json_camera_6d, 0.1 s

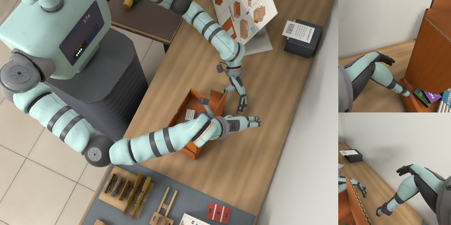R 216 22 978, 21 -9 97, 98 3 -21, 81, tips 13 -19 99, 18 98 99, 4 98 101. L 227 -31 1191, -43 74 53, -81 -57 14, 81, tips 13 9 104, 18 -87 105, 4 -88 105. Base. Camera 1212, -9 -34 -94
{"right": {"position": [0.216, 0.022, 0.978], "rotation": [0.007, -0.995, -0.096, 0.977, 0.028, -0.211], "gripper": 0.081, "thumb": [0.013, -0.019, 0.099], "index": [0.018, 0.098, 0.099], "middle": [0.004, 0.098, 0.101]}, "left": {"position": [0.227, -0.031, 1.191], "rotation": [-0.399, 0.369, -0.840, -0.812, -0.568, 0.136], "gripper": 0.081, "thumb": [0.013, 0.009, 0.104], "index": [0.018, -0.087, 0.105], "middle": [0.004, -0.088, 0.105]}, "base": [0.000, 0.000, 0.000]}

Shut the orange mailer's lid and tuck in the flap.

{"right": {"position": [0.216, 0.022, 0.978], "rotation": [0.007, -0.995, -0.096, 0.977, 0.028, -0.211], "gripper": 0.081, "thumb": [0.013, -0.019, 0.098], "index": [0.018, 0.098, 0.100], "middle": [0.004, 0.098, 0.101]}, "left": {"position": [0.227, -0.028, 1.192], "rotation": [-0.398, 0.369, -0.840, -0.811, -0.568, 0.136], "gripper": 0.081, "thumb": [0.013, 0.009, 0.104], "index": [0.018, -0.087, 0.105], "middle": [0.004, -0.088, 0.105]}, "base": [0.000, 0.000, 0.000]}
